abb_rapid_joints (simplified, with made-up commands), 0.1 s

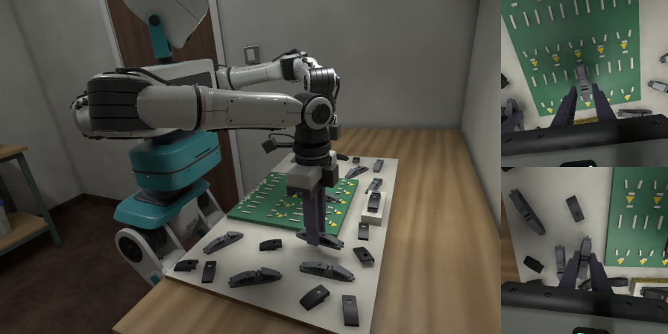R joints 101 32 -109 84 -79 78 -122, 528 -184 54, 1 0 -100, 16 99 0, 22. L joints 96 10 -96 76 98 -87 -119, 494 13 79, -2 1 -100, 8 100 0, 33. Torso joints 302. Base. Camera 667 -684 426, -44 82 -37, 89 43 -12
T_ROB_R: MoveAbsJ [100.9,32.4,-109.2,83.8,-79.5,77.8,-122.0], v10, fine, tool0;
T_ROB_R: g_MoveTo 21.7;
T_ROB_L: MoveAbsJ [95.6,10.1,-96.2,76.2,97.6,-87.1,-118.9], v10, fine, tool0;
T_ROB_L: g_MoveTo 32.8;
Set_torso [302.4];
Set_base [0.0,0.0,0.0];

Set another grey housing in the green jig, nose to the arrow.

T_ROB_R: MoveAbsJ [103.1,32.0,-108.3,83.9,-77.9,80.1,-116.8], v150, fine, tool0;
T_ROB_R: g_MoveTo 0.0;
T_ROB_L: MoveAbsJ [96.3,10.3,-95.9,75.4,98.0,-88.1,-116.8], v80, fine, tool0;
